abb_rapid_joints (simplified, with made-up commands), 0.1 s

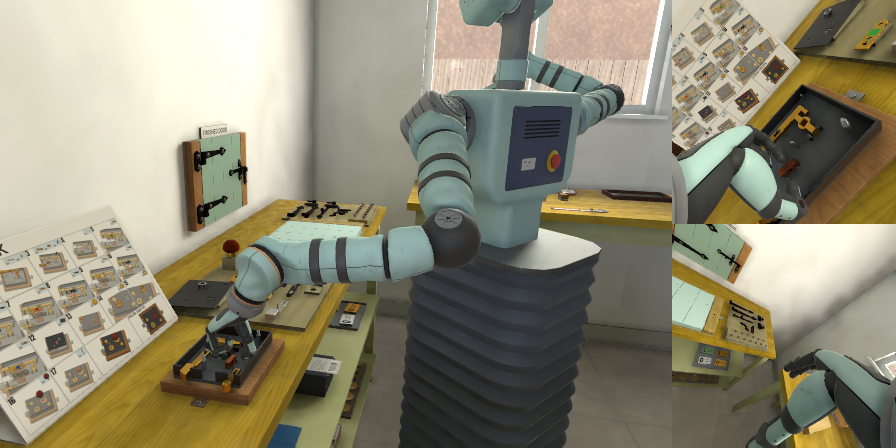R joints -13 98 42 114 122 -94 55, 365 -424 416, 0 0 -100, 100 0 0, 81, tips 13 -10 103, 18 89 104, 3 90 105. L joints -49 36 43 97 78 -63 13, 49 650 27, -13 -10 -99, -76 -63 16, 17, tips 14 -17 91, 14 -57 91, 6 -37 54. Torso joints 390. Base. Camera -631 953 478, 77 -59 -27, -60 -80 2
T_ROB_R: MoveAbsJ [-13.2,98.1,41.6,114.1,121.9,-93.9,54.9], v10, fine, tool0;
T_ROB_R: g_MoveTo 80.6;
T_ROB_R: Set_thumb [12.6,-10.3,103.3];
T_ROB_R: Set_index [17.8,89.0,104.3];
T_ROB_R: Set_middle [3.4,89.6,105.3];
T_ROB_L: MoveAbsJ [-48.9,35.8,43.0,96.9,77.5,-63.0,12.9], v10, fine, tool0;
T_ROB_L: g_MoveTo 17.2;
T_ROB_L: Set_thumb [13.8,-16.9,90.6];
T_ROB_L: Set_index [14.3,-56.9,91.4];
T_ROB_L: Set_middle [5.8,-36.6,54.3];
Set_torso [389.7];
Set_base [0.0,0.0,0.0];

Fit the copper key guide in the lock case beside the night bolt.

T_ROB_R: MoveAbsJ [-13.2,98.1,41.6,114.1,121.9,-93.9,54.8], v10, fine, tool0;
T_ROB_L: MoveAbsJ [-48.9,34.6,43.2,101.1,68.8,-65.2,26.4], v200, fine, tool0;
T_ROB_L: g_MoveTo 24.0;
T_ROB_L: Set_thumb [13.3,-14.0,90.5];
T_ROB_L: Set_index [13.1,-62.1,91.2];
T_ROB_L: Set_middle [5.3,-36.2,60.4];
